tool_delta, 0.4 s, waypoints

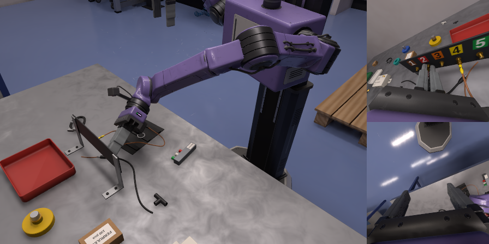R -71 342 1002, 0 100 0, 49 0 -87, 94. L -195 543 556, -42 39 -82, -54 62 57, 8. Base. Camera 623, 0 63 78, 100 1 0

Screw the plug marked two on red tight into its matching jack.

R500501500 L499501500551500589492 B500500500
